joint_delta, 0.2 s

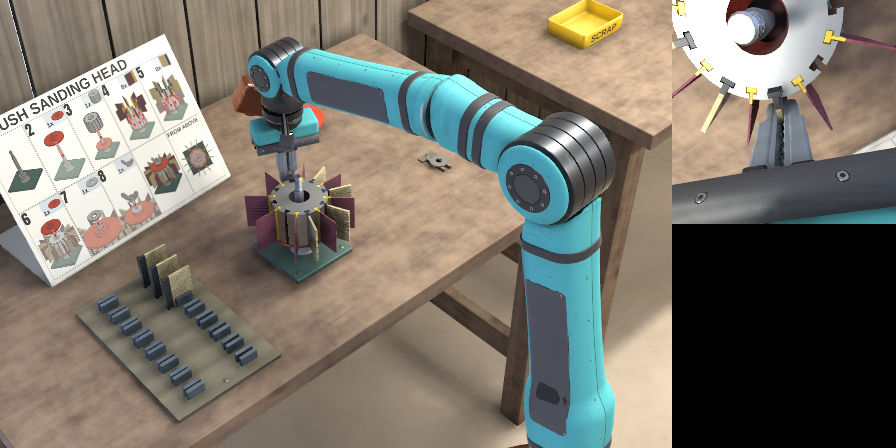R joints -8 5 99 0 76 25, 697 89 919, 0 0 -100, 29 96 0, 3. Camera -521 830 2025, 62 -43 -65, -59 -81 -3

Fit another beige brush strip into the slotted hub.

R500501507500491500497
